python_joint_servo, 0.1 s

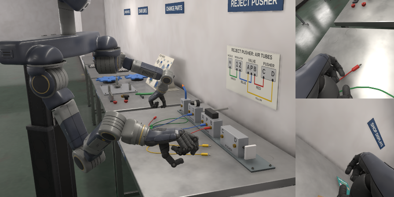R joints -7 26 36 104 33 -68 -53, 590 -281 228, 61 0 -79, 75 31 59, 14, tips 17 26 106, 17 67 107, 6 44 75, -10 40 66, -22 39 59. L joints 106 84 -111 85 61 -92 161, 170 644 81, 14 22 -97, 98 -15 11, 11, tips 17 -28 106, 18 -65 108, 7 -43 74, -10 -40 66, -22 -39 60. Torso joints 652. Base. Camera 802 -1098 631, -36 90 -25, 93 36 -4
right.servo_j([-0.122, 0.451, 0.637, 1.816, 0.572, -1.188, -0.932])
right.gripper.move(0.014)
right.move_thumb(0.017, 0.026, 0.106)
right.move_index(0.017, 0.067, 0.107)
right.move_middle(0.006, 0.044, 0.075)
right.move_ring(-0.010, 0.040, 0.066)
right.move_little(-0.022, 0.039, 0.059)
left.servo_j([1.859, 1.463, -1.931, 1.482, 1.068, -1.605, 2.814])
left.gripper.move(0.011)
left.move_thumb(0.017, -0.028, 0.106)
left.move_index(0.018, -0.065, 0.108)
left.move_middle(0.007, -0.043, 0.074)
left.move_ring(-0.010, -0.040, 0.066)
left.move_little(-0.022, -0.039, 0.060)
torso.move(0.652)
base.move(0.000, 0.000, 0.000)

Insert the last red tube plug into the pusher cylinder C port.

right.servo_j([-0.121, 0.454, 0.636, 1.816, 0.569, -1.192, -0.930])
right.move_index(0.017, 0.068, 0.107)
right.move_little(-0.021, 0.039, 0.060)
left.servo_j([1.808, 1.431, -1.949, 1.230, 1.170, -1.628, 2.634])
left.move_thumb(0.017, -0.028, 0.107)
left.move_middle(0.007, -0.044, 0.073)
left.move_little(-0.021, -0.039, 0.059)
torso.move(0.650)
